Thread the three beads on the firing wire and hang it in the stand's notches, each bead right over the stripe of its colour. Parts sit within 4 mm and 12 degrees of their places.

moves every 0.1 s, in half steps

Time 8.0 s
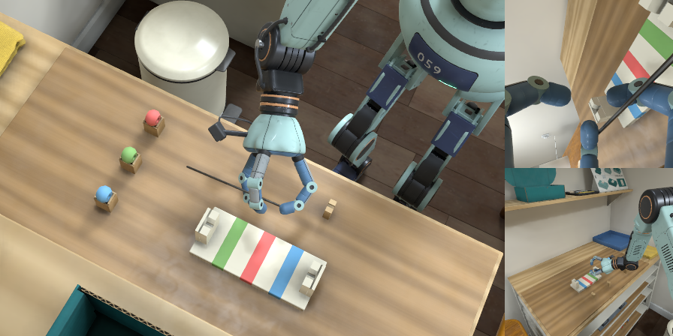C567 R521761344493544410543582536037t500473632i522514632m478513632e563657417

R410500461499500496500
R416502464
R418504465497502499500
R431506471497502499500
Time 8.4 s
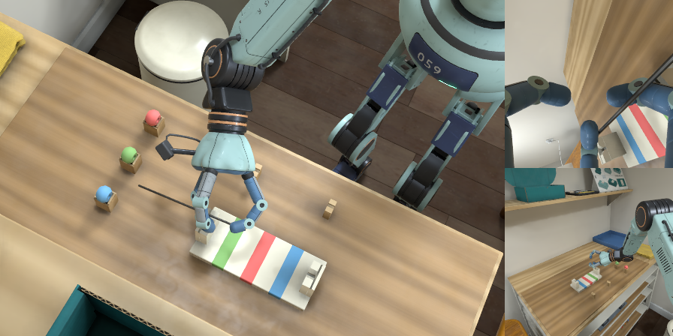C567 R500762335494543410545582536037t500473632i522514632m478513632e555666414

R447508478
R465510486499502498500
R482514492
R494512496
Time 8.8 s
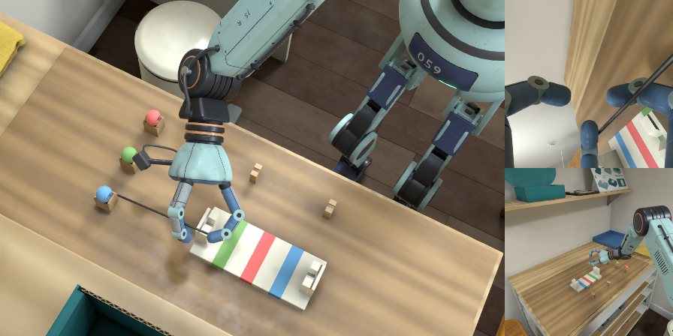C567 R494764333494542410547581535037t500473632i522514632m478513632e551673413

hold
hold
hold
hold
R498510501
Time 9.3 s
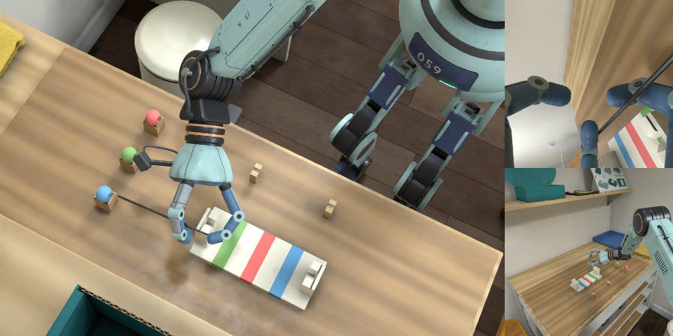C567 R494765332494542410547581535037t500473632i522514632m478513632e551673413

R498520501
R492526501499502498500
R488526502
R487520505
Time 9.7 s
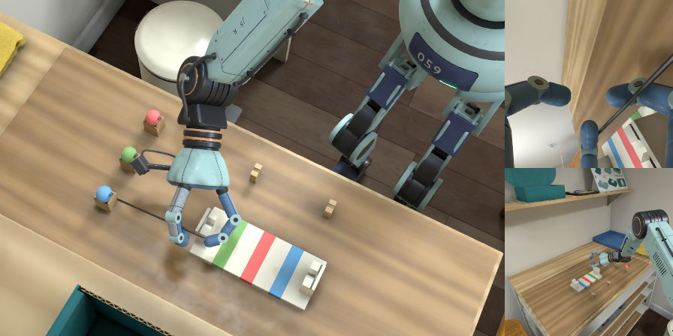C567 R492770333493542410548581534037t500473632i522514632m478513632e548677412

R490510506
R490504506
R489502504
R489502504
